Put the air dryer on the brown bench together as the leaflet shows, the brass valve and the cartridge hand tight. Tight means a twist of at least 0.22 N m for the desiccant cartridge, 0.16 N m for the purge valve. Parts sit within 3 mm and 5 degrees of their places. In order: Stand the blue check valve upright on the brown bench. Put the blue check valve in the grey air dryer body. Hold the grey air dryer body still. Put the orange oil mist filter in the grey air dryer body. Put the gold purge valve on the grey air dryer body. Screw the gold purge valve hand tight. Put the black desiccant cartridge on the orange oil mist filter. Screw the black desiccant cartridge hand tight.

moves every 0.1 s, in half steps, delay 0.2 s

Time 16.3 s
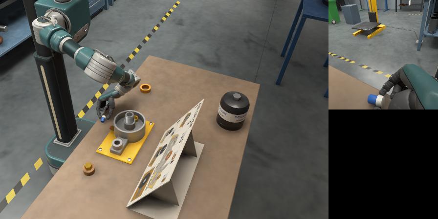C544 R446765510491576435401500513010t515528625i515562626m506544574r490540566l479539560e452677486

Rt500504499i501495499
Rt500509497i501491496m500500497r500501498l500501498
Rt501514495i502487494r500500497l501500497
Rm500500497r500500497l501500497
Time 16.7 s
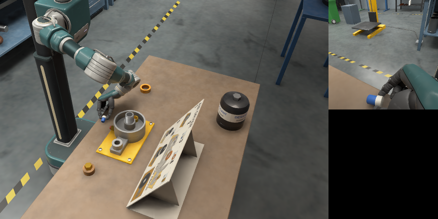C544 R446765510491576435401500513009t515528625i516560626m506544574r490540565l479539559e453677486

Rt502515496i502487496m500500497r500500497l501500497
Rm500500497r500500497
Rm500500497r500500497l500500498
R499496503t502514497m500500497r500500497l500500498
